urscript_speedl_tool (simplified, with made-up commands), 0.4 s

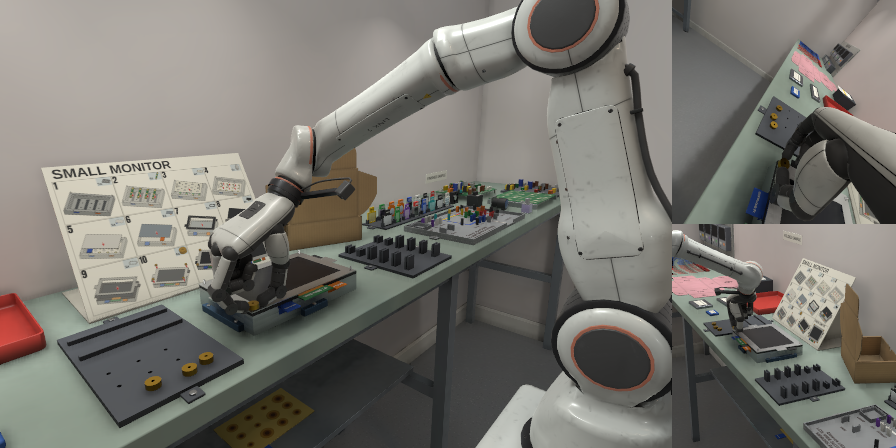R -144 300 601, -4 100 -3, -76 -5 -65, 4, tips 24 48 154, 26 85 156, 9 62 101, -14 57 90, -30 55 82. Base. Camera 339, 0 25 97, 100 2 0

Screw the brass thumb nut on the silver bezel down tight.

speedl(in_tool([0.002, -0.007, -0.001, 0.02, -0.07, 1.31]), a=5)
rq_move(255)
set_thumb([0.000, 0.004, 0.000])
set_index([0.000, 0.000, 0.000])
set_middle([-0.001, 0.001, -0.013])
set_ring([0.000, 0.002, -0.013])
set_little([0.001, 0.005, -0.011])
set_base([0.000, 0.000, 0.000])
